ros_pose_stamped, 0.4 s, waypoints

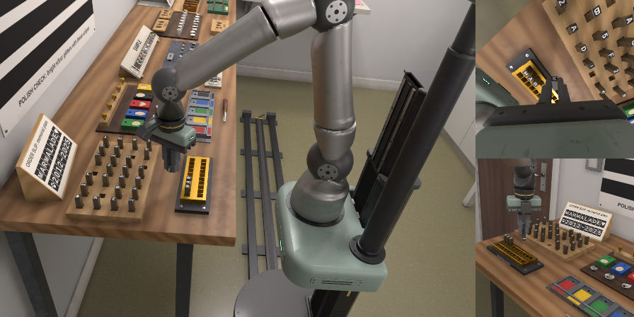R 439 24 80, -2 -2 -100, 88 -48 -1, 11. Base. Camera 351 773 687, -8 -79 -60, -99 1 11
pose: {position: {x: 0.4392, y: 0.0244, z: 0.0801}, orientation: {x: 0.859, y: 0.512, z: -0.016, w: 0.003}}
gripper: {position: 0.0108}
base: {forward: 0.0000, left: 0.0000, turn_left: 0.000}

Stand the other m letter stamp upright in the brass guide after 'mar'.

pose: {position: {x: 0.4188, y: 0.0111, z: 0.0859}, orientation: {x: 0.771, y: 0.588, z: 0.191, w: -0.153}}
gripper: {position: 0.0000}
base: {forward: 0.0000, left: -0.0002, turn_left: 0.000}
